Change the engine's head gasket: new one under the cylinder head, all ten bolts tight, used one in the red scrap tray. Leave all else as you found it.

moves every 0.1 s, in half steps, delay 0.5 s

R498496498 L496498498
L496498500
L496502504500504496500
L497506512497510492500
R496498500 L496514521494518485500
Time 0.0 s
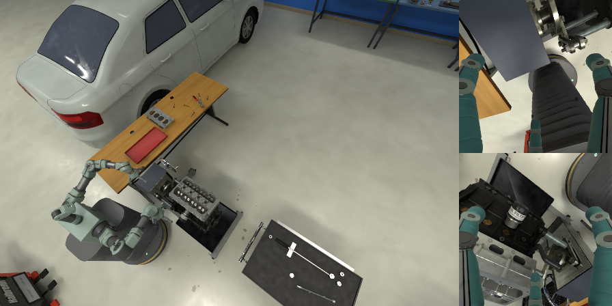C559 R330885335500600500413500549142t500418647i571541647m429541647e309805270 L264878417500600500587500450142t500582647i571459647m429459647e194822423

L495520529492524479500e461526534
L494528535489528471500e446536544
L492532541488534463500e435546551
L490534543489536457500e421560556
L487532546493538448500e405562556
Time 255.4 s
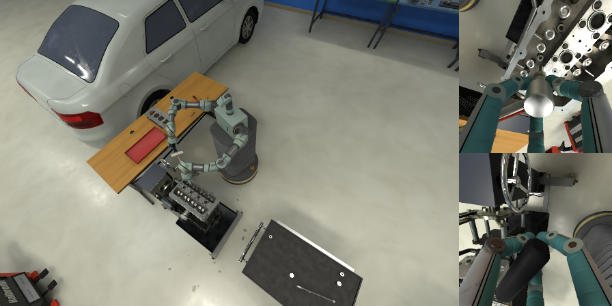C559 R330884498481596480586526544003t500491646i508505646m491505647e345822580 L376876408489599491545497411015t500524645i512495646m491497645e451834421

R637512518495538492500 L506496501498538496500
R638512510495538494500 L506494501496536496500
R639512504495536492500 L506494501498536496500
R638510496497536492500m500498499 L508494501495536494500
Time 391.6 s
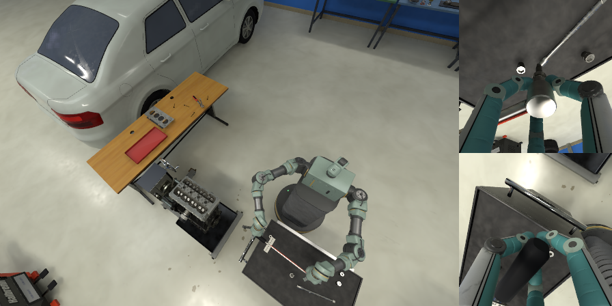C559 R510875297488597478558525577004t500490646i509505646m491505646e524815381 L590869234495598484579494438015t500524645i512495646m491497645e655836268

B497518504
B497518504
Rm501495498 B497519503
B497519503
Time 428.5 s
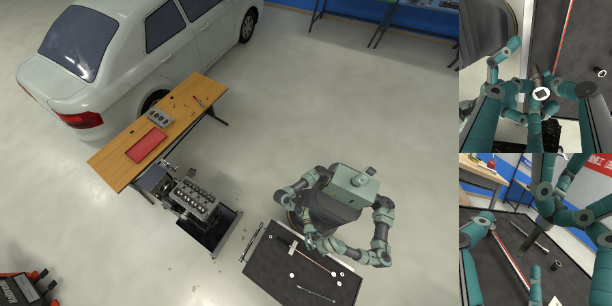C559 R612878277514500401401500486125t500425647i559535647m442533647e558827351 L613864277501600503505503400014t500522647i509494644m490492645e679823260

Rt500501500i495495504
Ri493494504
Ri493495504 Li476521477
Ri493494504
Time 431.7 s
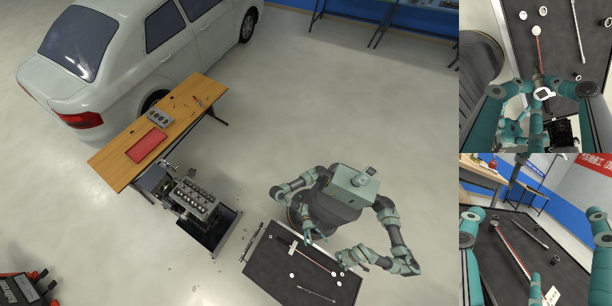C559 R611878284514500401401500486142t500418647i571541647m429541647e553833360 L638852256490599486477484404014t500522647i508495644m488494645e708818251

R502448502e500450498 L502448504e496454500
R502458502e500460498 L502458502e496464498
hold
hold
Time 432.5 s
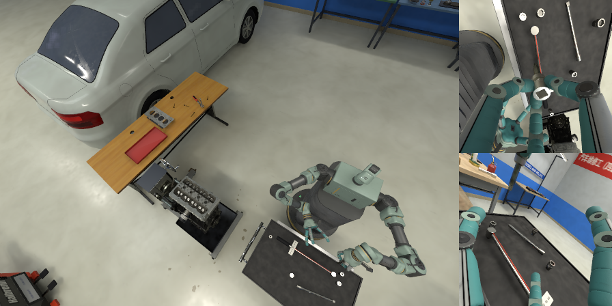C559 R611868284514500401401500486142t500418647i571541647m429541647e553823360 L638843256490598486477484404014t500522646i509495644m488494645e708808251

hold
R500496500500502500500 Lt499461473i485524483
R496496496500504498500
R491494491501508494500
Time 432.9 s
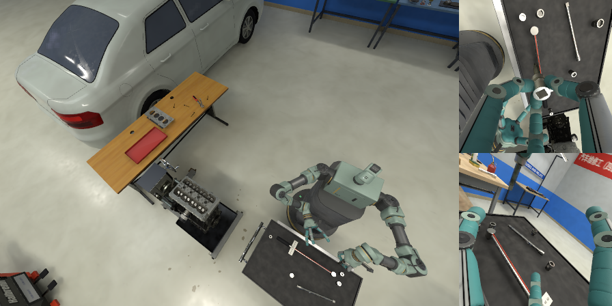C559 R611868284514500401401500486142t500418647i571541647m429541647e553823360 L638842256490599486477484404014t500522646i509495644m488494645e708808251

R486494485503510488500e507500491
R480494480502514484500e507496487
R475492474502518482500e507494485
R471490471504522477500e508500485
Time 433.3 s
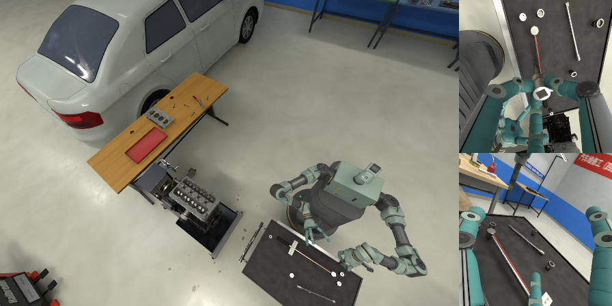C559 R611868284514500401401500486142t500418647i571541647m429541647e553823360 L638842256490599486477484404014t500522646i509495644m488494645e708808251

R467490469505526473500e508500485
R463490470505530469500e508500483
R459490470505534467500e510502481
R457490470502536464500e510502479
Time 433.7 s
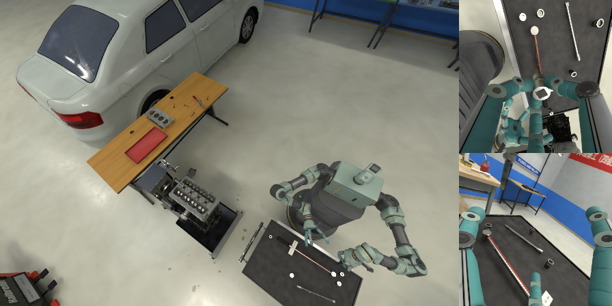C559 R609867282508501400401506492142t500418647i571541647m429541647e553823359 L638842256490599486477484404015t500522646i509496645m488494645e708808251

R455490471502538462500e514504476
R455490475502540460500e514500476
R458492478504542457500e514500476
R460494484503544453500e517502474 Lt499461472i484522483m526526475
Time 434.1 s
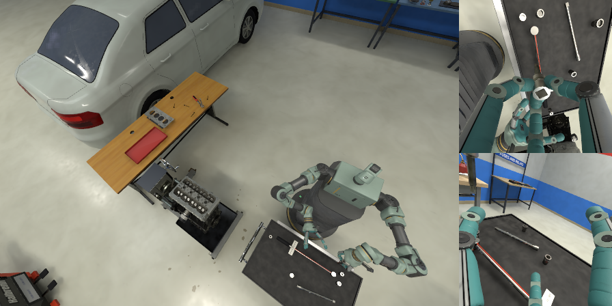C559 R601866275492503400403523509142t500418647i571541647m429541647e555823356 L638842256490599486477484404015t500522646i510496645m488494645e708808251

R465496488503546453500e517502472
R469498495503546451500e517502474
R474502501505546453500e516500476
R475506507507546453500e514502480
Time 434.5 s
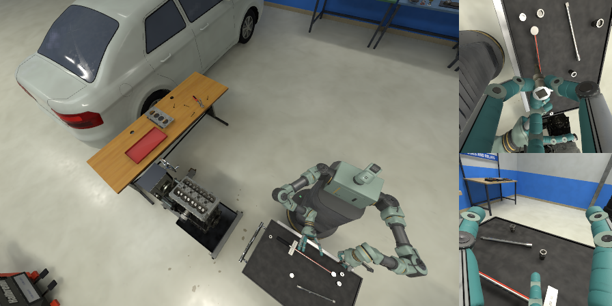C559 R593865271473508404413542528142t500418647i571541647m429541647e556823353 L638842256490599486477484404015t500522646i510496645m488494645e708808251

R477510512509548455500
R478514520514548456500
R477520529518546458500e509496489
R478524537524544457500e502500498
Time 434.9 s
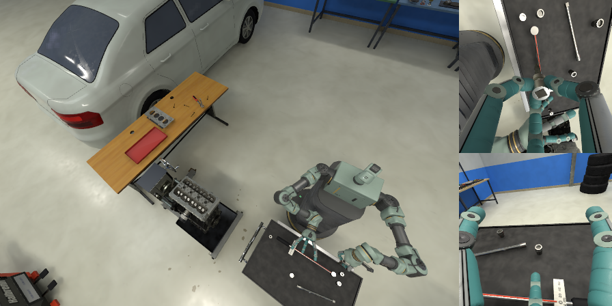C559 R586865268453520414439562548142t500418647i571541647m429541647e558823349 L638842256490599486477484404015t500522646i510496645m489493645e708808251

R476528543528544457500e496500504
R477530551532542456500e493496511
R482528554534540456500e493492513
R488524556533538454500e490494517
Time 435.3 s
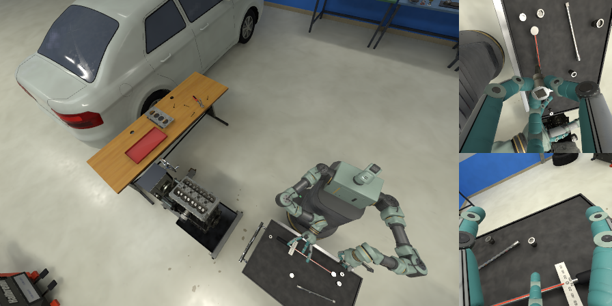C559 R581868270439539431474572564142t500418647i571541647m429541647e560823346 L638842256490599486477484404015t500522646i511496645m490493645e708808251

R496518555531536452500e488496519
R503512552529532453500
R509506549525528453500
R513498543521524456500
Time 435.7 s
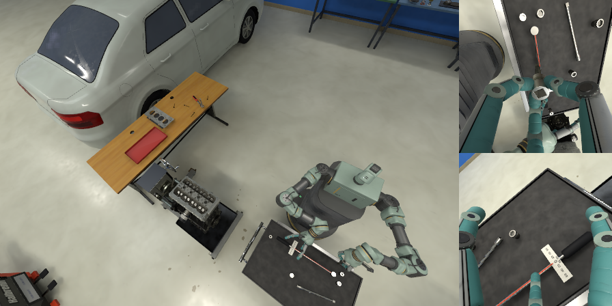C559 R576874279438567459514561578142t500418646i571541647m429541647e560821348 L638842256490599486477484404015t500522646i511496645m490493645e708808251

R516492535518522458500
R519488528514520462500
R520486522511516467500
R518486518509514473500
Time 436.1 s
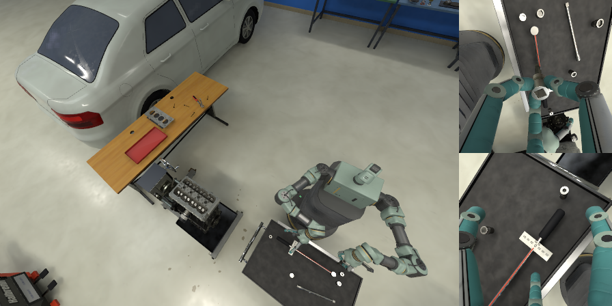C559 R576878288455588485545537581142t500418646i571541647m429541647e558819352 L638842256490599486477484404015t500522646i511496645m490493645e708808251

R514488515508510477500
R511490511504508483500
R509492507503504490500
Lt499461472m523528475
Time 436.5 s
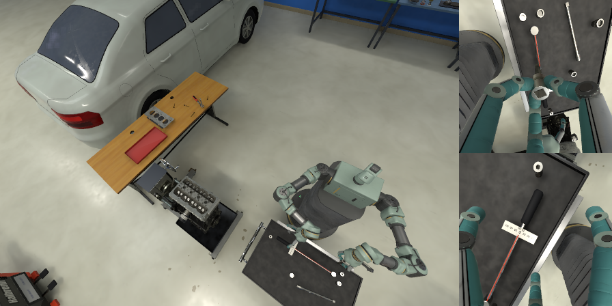C559 R579878295477597499562516577142t500418647i571541647m429541647e556818355 L638842256490599486477484404015t500522646i511496645m490493645e708808251

hold
hold
hold
hold
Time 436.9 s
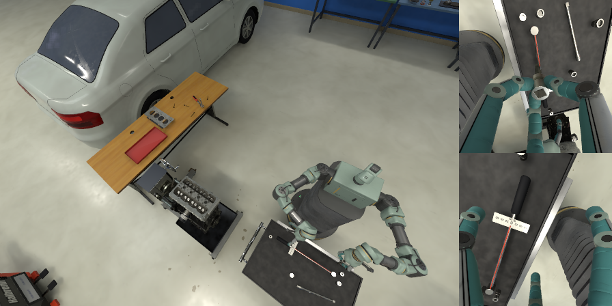C559 R582876297489599504568505573142t500418647i571541647m429541647e555817357 L638842256490599486477484404015t500522646i511496645m490493645e708808251

R500498502
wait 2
R502494502
R510480503499504492500e500502500
R523454506500510482500e498498504
R533430511501514472500e497496508
R540416514503514468500e499492506
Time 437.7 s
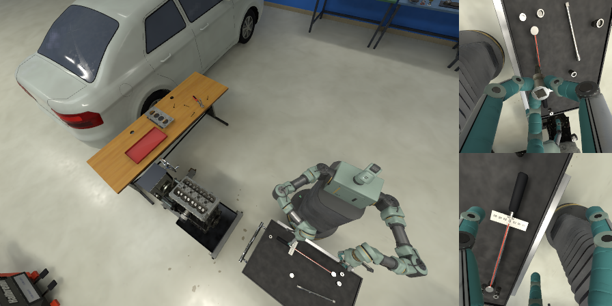C559 R582876297491599505568503573142t500418646i571541647m429541647e555817357 L638842256490599486477484404015t500522646i511496645m490493645e708808251

R536424514503512472500e500494502
R525448509502508480500
R513474505
hold
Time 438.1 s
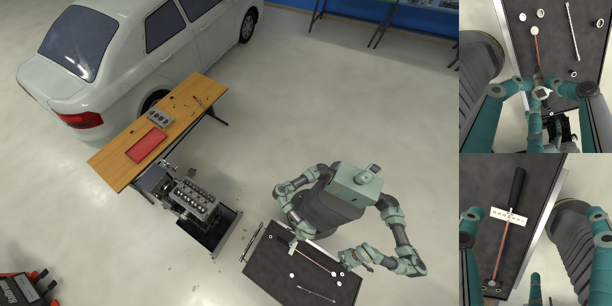C559 R584872297497600505571499570142t500418646i571541647m429541647e555817357 L638842256490599486477484404015t500522646i511496645m490493645e708808251

hold
hold
hold
B500496500
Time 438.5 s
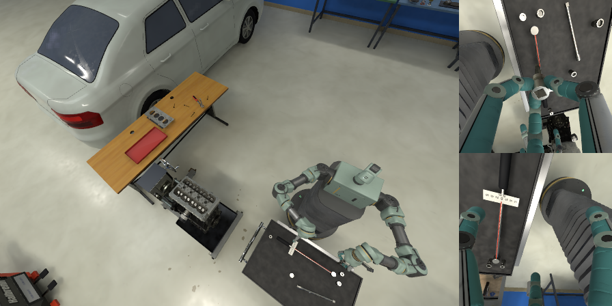C559 R590860299514599506574486565142t500418646i571541647m429541647e554815359 L638842256490599486477484404015t500522646i511496645m490493645e708808251

B500489500
B499479500
B499470500
B499461500
B499453499
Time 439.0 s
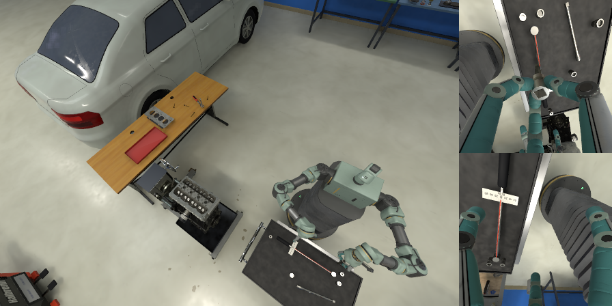C559 R590860299514599506574486565142t500418647i571541647m429541647e554815359 L638842256490599486477484404015t500522646i511496645m490493645e708808251

B499446499
B498440499
B498435500
B498431500
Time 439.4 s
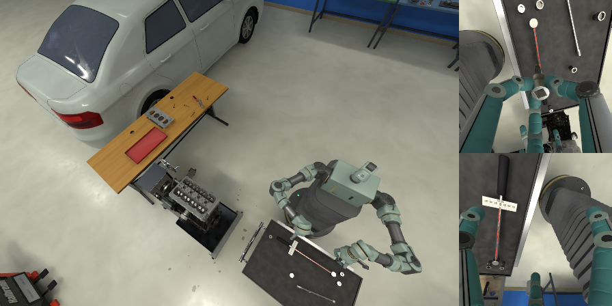C559 R584860304514599506574486565142t500418647i571541647m429541647e548815364 L631842261490599486477484404015t500522646i511496645m490493645e702808255

B499429500
B498428499
B498428499
B498430499
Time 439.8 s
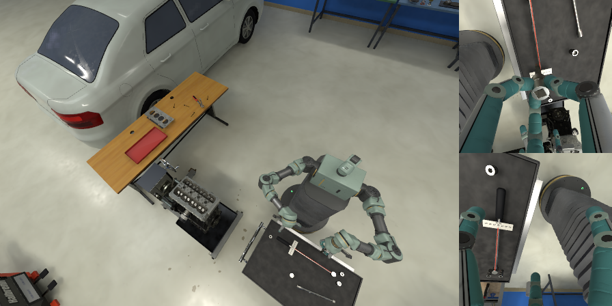C559 R563860319514599506574486565142t500418647i571541647m429541647e527815380 L610842276490599486476484404015t500522646i511496645m490493645e680808271

B498433499
B498437499
B499441500
B499448500
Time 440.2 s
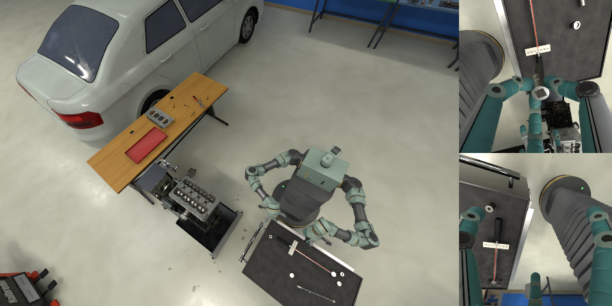C559 R542860334514599506575486565142t500418646i571541647m429541647e509815392 L589842291490599486476484404015t500522646i511496645m490493645e663808283

B499455500
B499463499
B499472500
B499482500
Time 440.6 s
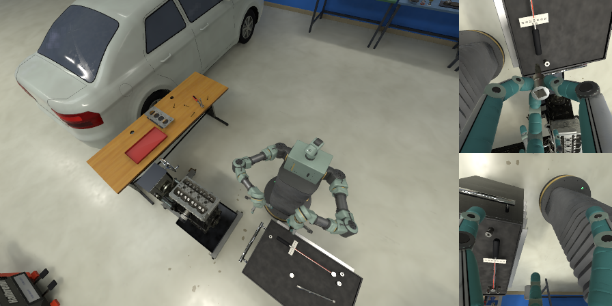C559 R520860350514599505575486565142t500418646i571541647m429541647e487815408 L568842307491599486476484404015t500522646i511496645m490493645e641808299

B500491500
B501494500
Li482522482m523528476 B502491500
R500498502 B503483500
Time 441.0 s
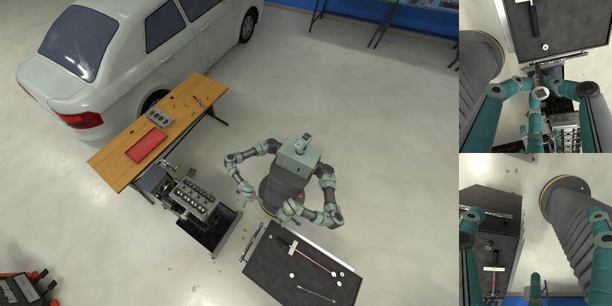C559 R505860361514599505575486565142t500418646i571541647m429541647e470815420 L552842318491599486476484404015t500522646i511496645m490493645e623808311

B505474500
B506466500
B508458500
B509451500
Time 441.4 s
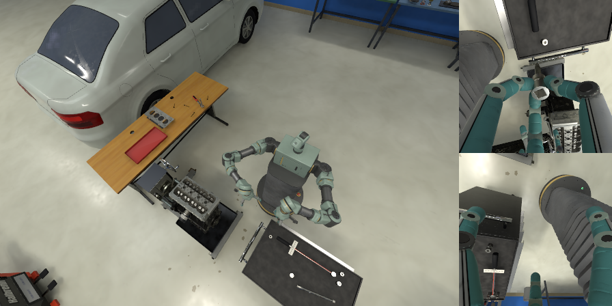C559 R504860362514599506575486565142t500418647i571541647m429541647e468815422 L551842319490599486476484404015t500522646i511496645m490493645e621808313

B510445501
B511440501
B512436500
B513432500
